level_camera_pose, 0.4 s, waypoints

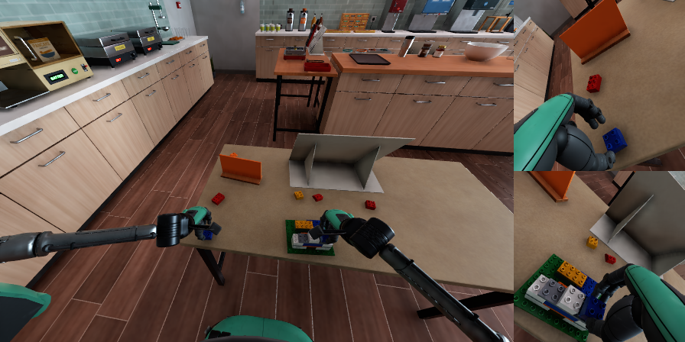R 219 541 263, 1 100 -1, 6 1 100, 25, tips 15 25 124, 24 65 126, 6 66 125, -10 42 56, -22 42 51. L -189 576 300, 1 100 -1, -3 -1 -100, 42, tips 15 -18 125, 23 -75 125, 6 -75 125, -10 -40 66, -21 -39 60. Base. Head 7 40. Camera 1351, -1 70 72, 100 1 0
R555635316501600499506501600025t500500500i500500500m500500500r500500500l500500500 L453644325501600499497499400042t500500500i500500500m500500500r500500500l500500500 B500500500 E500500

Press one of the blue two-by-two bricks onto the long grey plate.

R554638316501600500509500600010t504539483i497479492m499482492r500500501 L453644325501600499497499400041r500499500l499500500
